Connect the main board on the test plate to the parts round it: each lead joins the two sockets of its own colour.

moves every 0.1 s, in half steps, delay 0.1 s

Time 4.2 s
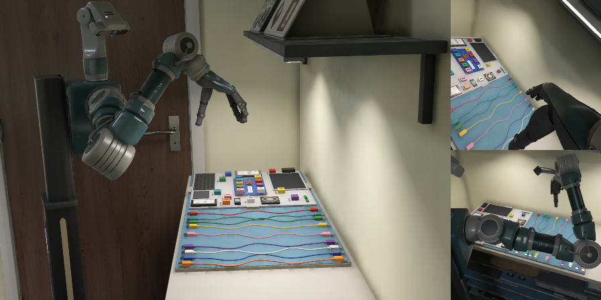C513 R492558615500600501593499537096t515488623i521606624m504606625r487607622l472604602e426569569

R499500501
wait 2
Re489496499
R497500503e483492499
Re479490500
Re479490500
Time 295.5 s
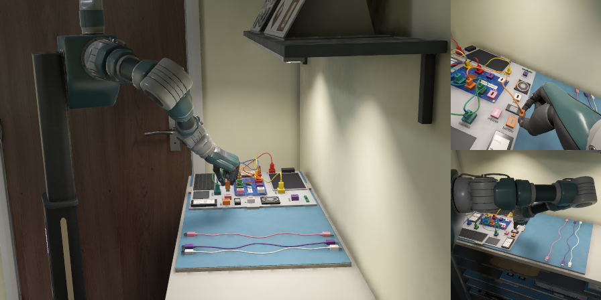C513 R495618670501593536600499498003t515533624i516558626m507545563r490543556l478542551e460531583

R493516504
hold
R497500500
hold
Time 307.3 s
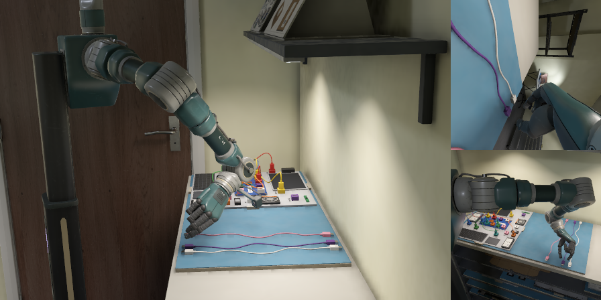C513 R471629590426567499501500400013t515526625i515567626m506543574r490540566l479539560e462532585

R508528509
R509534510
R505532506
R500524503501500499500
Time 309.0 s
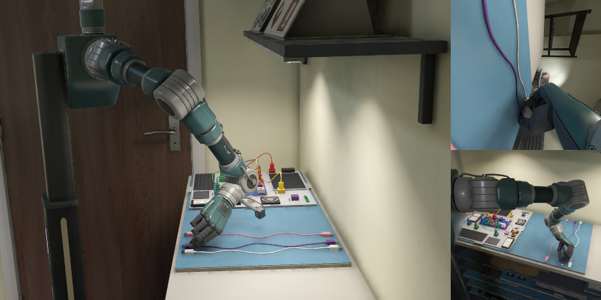C513 R473638592426567500501500400003t515534624i516561626m506544573r490540565l478539559e467538590

Rt501506499i501492498m500500497r500500497l501501497
Rt501505499i501494498m500500497r500500497
Rm500500497r500500497l500500498
Rt500506498i501492497m500500497r500501498l500500498
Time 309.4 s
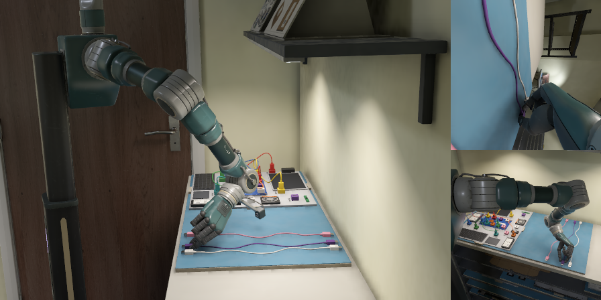C513 R473638592426567500501500400004t515533624i516560626m506544569r490540561l479540555e467538590

Rt500505499i501494499m500500497l500501498
Rl500501499
R501490507t501508498i502492498r499501499
R506474519t501510497i502490497m500501498r499501498l500501499
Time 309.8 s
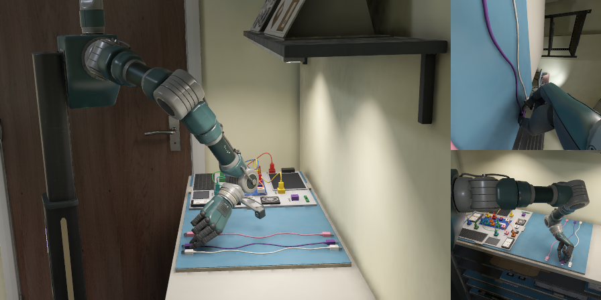C513 R473637592426567500501501400004t515533625i516560626m506544566r490541559l479541553e467538590

R512452537500494494500t501508498i501492497l500501498
R518430556501486489500m500501498r500501498
R522420569501478483500
R524420575503472479500t501509497i501491497r500501499
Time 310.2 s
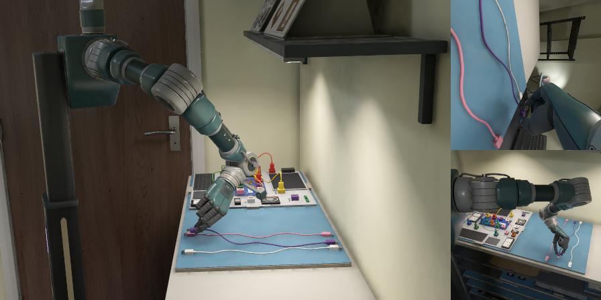C513 R477626601430571495508501400004t515533624i516560625m507545564r490542557l478542552e466534588

R524426575504470478500t501511496i501489496m500500499
R526430574504470478500t502513496i502487496e507478502
R524436572507472478500t502514495i503486495r500500499e512478508
R523442571507472478500t501513496i502488496e511484506
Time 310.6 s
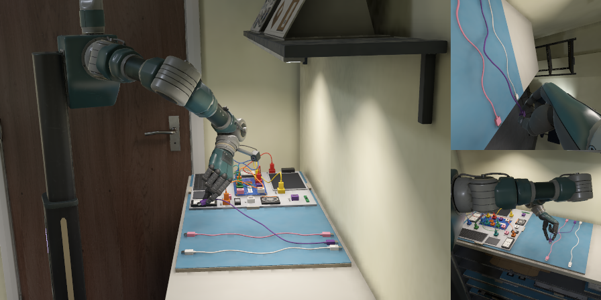C513 R483612615445582483529500404004t515533624i516559625m507545563r490543557l478542551e466529587

R523448571508470479500t501507498i501493498l500500499
R523452571510470481500t501508498i501492497
R523456571511470479500t501507498
R523462571511472479500l500500501
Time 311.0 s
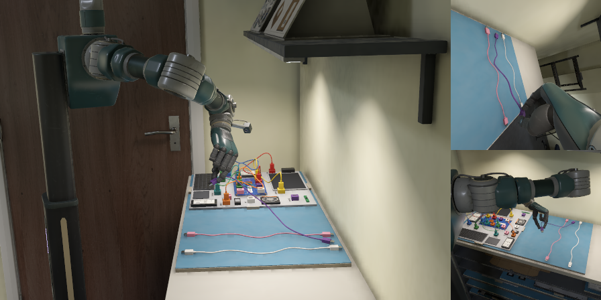C513 R489601630463590479549500413004t515533624i516560625m507545563r490543556l478542551e469527590

R523466571514472480500
R523470571515470481500
R524474572517470482500i500493498l501500500
R526480574517470482500
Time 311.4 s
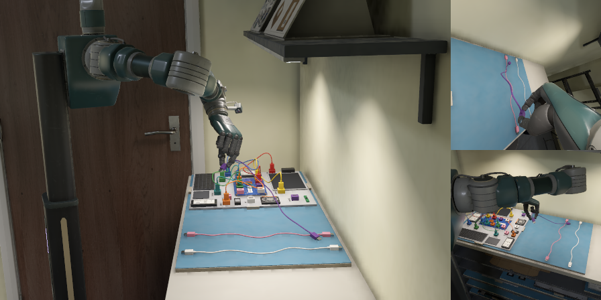C513 R496595644481596482566499425004t515533624i516559625m507545563r490543556l478542551e473526594

R526486574518470484500e517490519
R526490574518470484500e515492514
R527494572519470485500t501508498i501491497
R527498572521470487500
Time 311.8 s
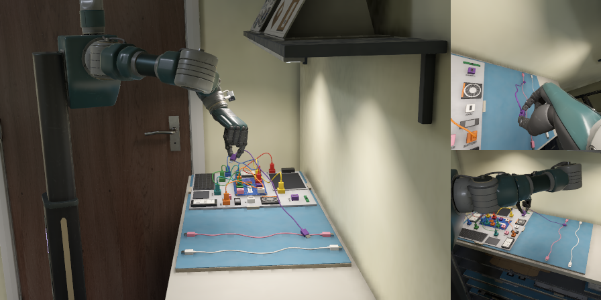C513 R502592660495600492581499441004t515533624i516560625m507545563r490543556l478542551e478525599

R529498574521470487500t501510498i502489497
R530498575522470488500t501512496i502488496
R531500577522472488500t501514496i502487496
R533502578522472491500t502515495i503485494e511502515
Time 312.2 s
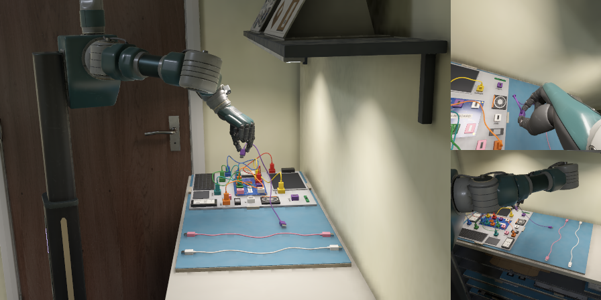C513 R509592674503600504590499457004t515533624i516560625m507545563r490543556l478542551e480526602

R532506581523470493500t502516495i503483494e511500515
R537514583523470493500
R535530581524470494500
R534550577524470494500
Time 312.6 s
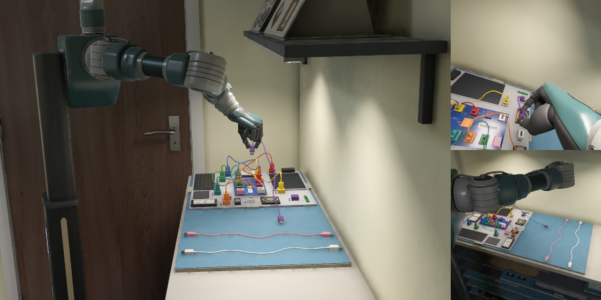C513 R517594693506597523598499480003t515534624i516559625m507545563r490543556l478542551e483527606

R528566564521474497500
R520580546517480498500
R513580529510488499500e505536520
R503570516
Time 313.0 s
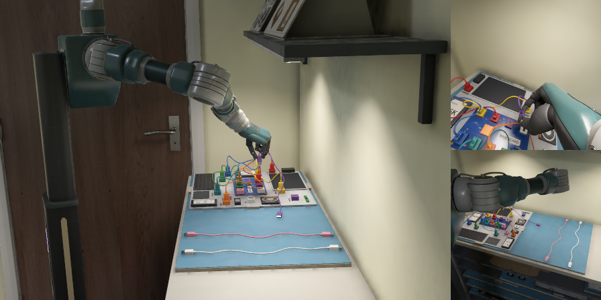C513 R523608706502593537600499497003t515534624i516559625m507545563r490543556l478542551e485535611

R501554507501500499500
R497540503t502514496i502486495
R497524500t501509498i501491497m500500499
R497510500t501507498i500493498
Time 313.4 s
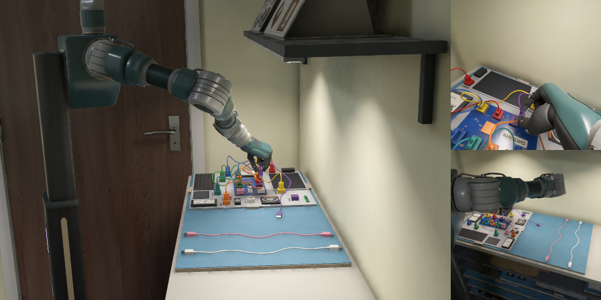C513 R524619708502593538600499498003t515534624i516559625m507545563r490543556l478542551e485541615

Rm500500501
Rm500500501
hold
R498500504
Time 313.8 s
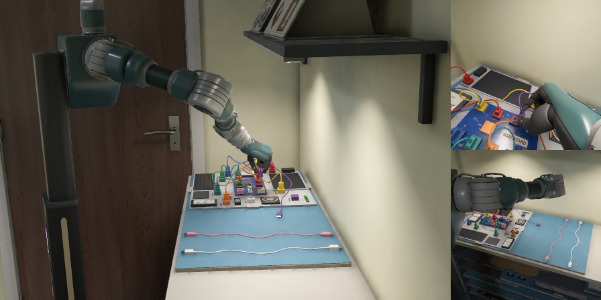C513 R524619707502593538600499498004t515533624i516560626m507545563r490543556l478542551e485542615

R500500508
R501502516
R502506520501500499500
R503510521501498499500
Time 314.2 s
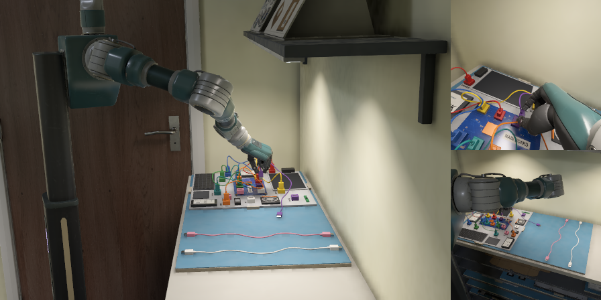C513 R524620710502592538600499498004t515533624i516560626m507545563r490543556l478542551e486542617

R502514520
R499516514
R498516510501500499500
R494512503
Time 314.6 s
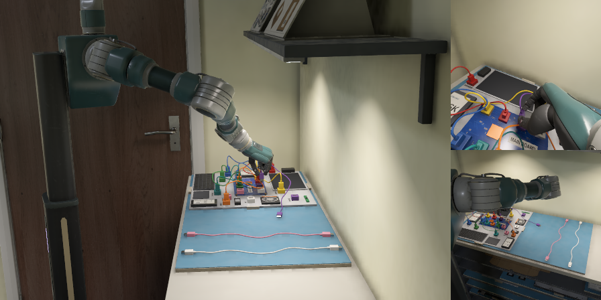C513 R525623713502592539600498498004t515533624i516560626m507545563r490543556l478542551e487545620

R488504495e499498496
R479500492
R475500490t500508498i501491497r500500501
R472500490
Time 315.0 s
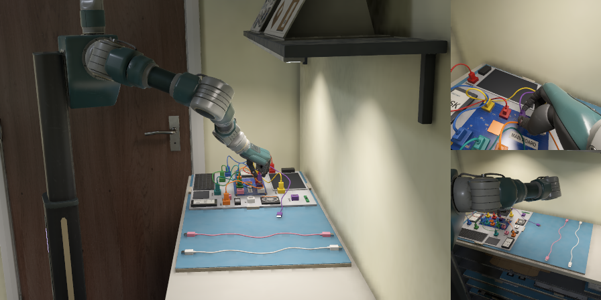C513 R523624712503592539600498498004t515533624i516560626m507545563r490543556l478542551e486545620

R472500490
R472502490t502511497i502490497
R476502492t502511497i502490497r500500499
R489496497t501503499i500498499
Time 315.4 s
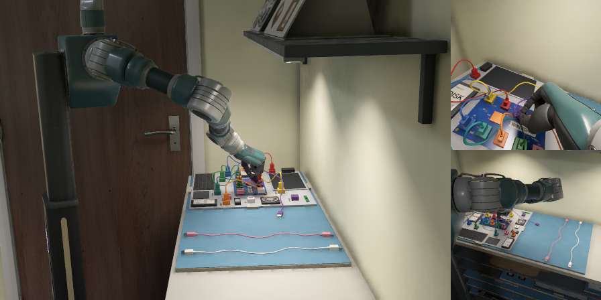C513 R518624710503592539600498498000t515540623i517553623m507545563r490543557l478542551e485546617

R506490500t500502500i500498500
R518484500t500496502i499504502m500499511r500498510l501497508
R524480494t500500502i500501502
R523480493t500502501i500499501
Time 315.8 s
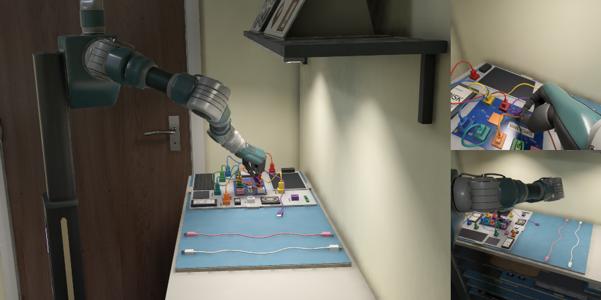C513 R520622709503592539600498498000t515539624i516554625m507544569r490541561l479539555e485545616

R517484492t500505500i500496500e503480495
R509488495t500502499i500498499
Rt500509497i501492497m500500499r500500499l500501499
Rt500508498i501493498m500500497r500500497l501500497
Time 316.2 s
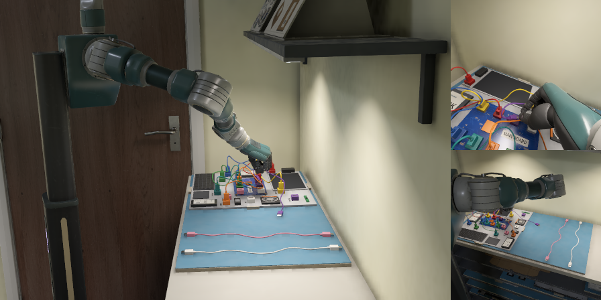C513 R523620707503592539600498498000t515541624i516553625m507544574r490541566l479539559e485542615

Rt500505499i500496499
Ri501496499m500500497r500500497l500500497
Rm500500497r500500497
Rm500500497l500501499
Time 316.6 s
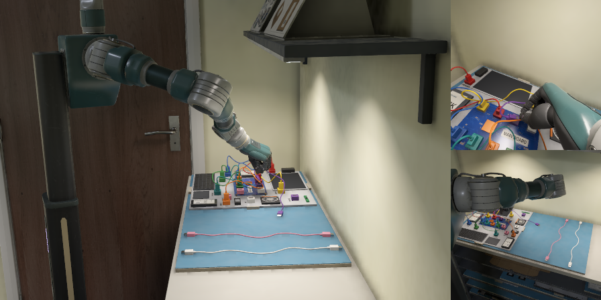C513 R523620708503592539600498498000t515542625i516553626m507544571r490540563l479539556e485542615

Rr500501498
hold
hold
R495496491497504500500t501504498
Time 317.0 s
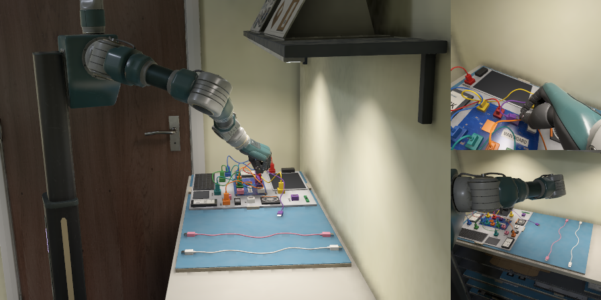C513 R523620708503592539600498498000t515542625i517553626m507544568r490541561l479540555e485542615

R490494482496508501500i501497499
R488492478492516500500t500499499i500500499m500500501r500500501l500500501
R487492479487526501500t500492500i499507500m500500504r500500502l500500502
R487494482484530503500t500487500i498512500m500500506r499501504l500499504
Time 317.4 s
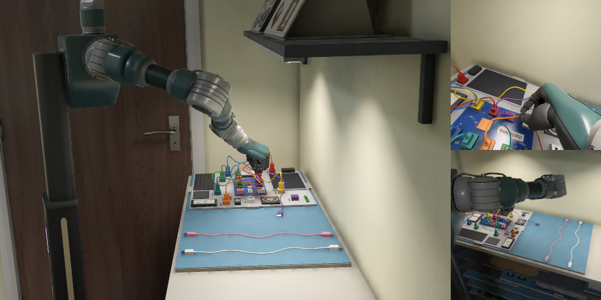C513 R522619704506594535599498490000t515541624i517554625m507544569r490541561l479540556e485541614

R487496485484530503500
R488496484484530503500r500500502l500500502e513500529
R488496484483530505500r500499501l500500501
R491496484484532506500
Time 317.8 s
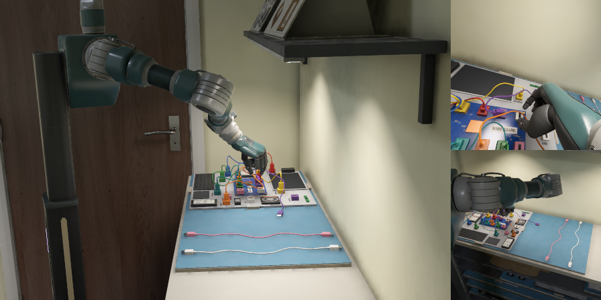C513 R520618699509597522595499469010t515529624i515565625m507544574r490542565l479539559e487542619

R492498485485532508500r500499501
R491500484485530508500
R491500484485530508500
R488500484487530509500t500501500e508502527
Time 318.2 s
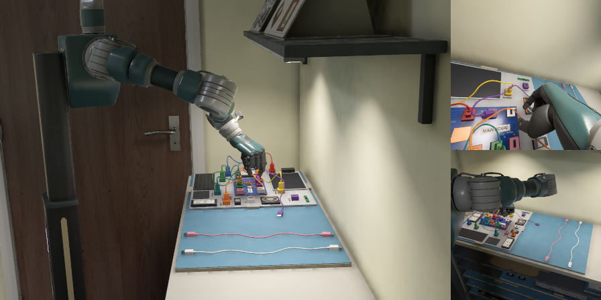C513 R518618695507599510586499448011t515528624i515565626m507544574r490541566l478539560e489544625

R490500482487530509500
R492500483490526509500
R492502485491520508500
R495500491496512504500
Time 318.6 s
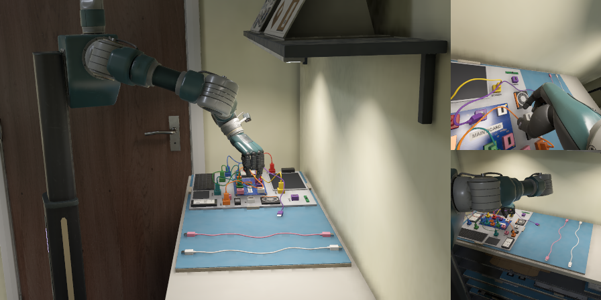C513 R517619691501600501574500432010t515529624i515565626m507544574r490541566l478539560e490544630

hold
hold
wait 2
R501508504500510500500
R505520506500520500500
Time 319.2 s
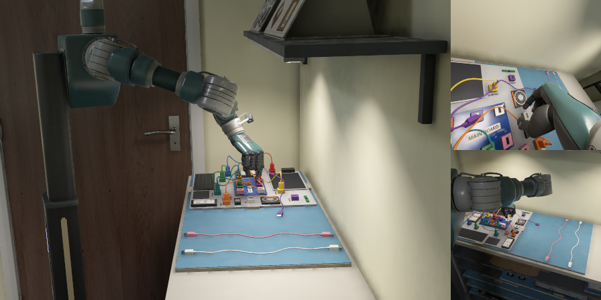C513 R516619690500600500571500430010t515529624i515565626m507544574r490541566l478539560e490545631

R508528509499530499500
R505532509499532499500
R504530507500520500500
R501526504501508499500
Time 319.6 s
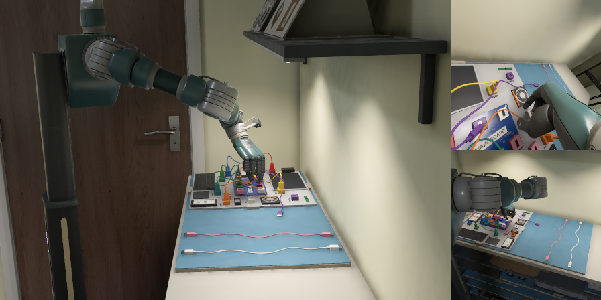C513 R518624692500600499557500418010t515529624i515565626m507544574r490541566l478539560e490550637

R499520501
R497514500e501502507
R499506501
hold
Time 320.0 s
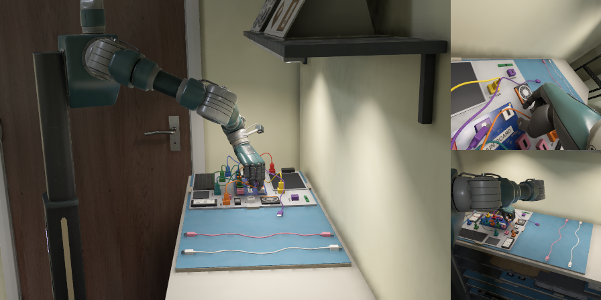C513 R519629692500600500554500416010t515529624i515565626m507544574r490541566l478539560e489552638

hold
Rt500503500i500496500
hold
Rt500503500i500495500
Rt500503500i501495500
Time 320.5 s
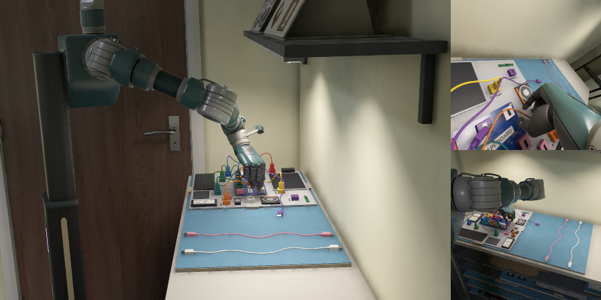C513 R519629692500600500554500416007t515531624i515562626m507544574r490541566l478539560e490552639

Rt500503500i501495500
Rt500503500i501495500
Rt499503500i500495500
Rt499503501i500494500
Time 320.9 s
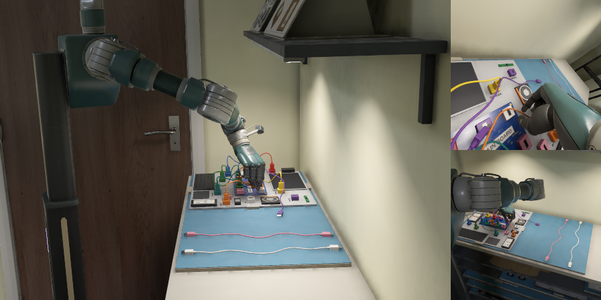C513 R519629692500600500554500416001t515535624i516557626m507544574r490541566l478539560e490552639

Rt500503500i501495499
Rt500504500i501494499
Rt500506500
hold
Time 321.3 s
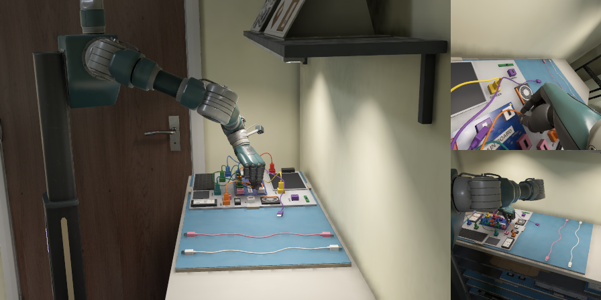C513 R519629692500600500554500416000t515537625i517552626m507544574r490541566l478539560e490552639

Rt500507500i501495499
Rt500508499i501494498
Ri500496499
Rt501508497i501492498m500499499
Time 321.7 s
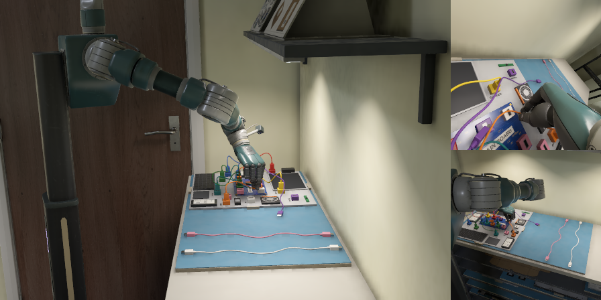C513 R519629692500600500554500416000t515539626i517553626m507544574r490541566l478539560e490552639

Rt501513495i502488496m500500497r500500497l501500498
R497492500t502517494i503483493
R499480499m500500497r500500497l501501497
R499458499500496500500i503484494m500500497r500500497l501501497
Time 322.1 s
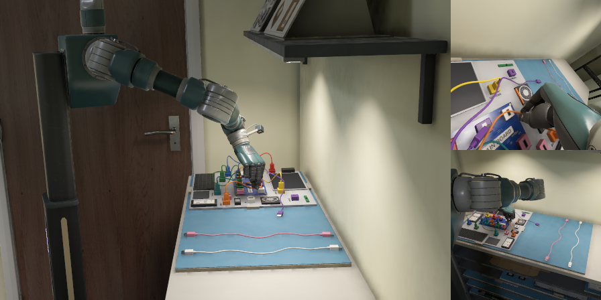C513 R519628692500600500554500416000t515540626i516553626m507544572r490541563l479539558e490552638

R495436497500488500500m500500497
R486422499500478500500m500500497r500500497l500500498
R476424503499470501500m500500497r500501497l500500498e507456469
R464432508499464501500m500500497l500500498e506458473
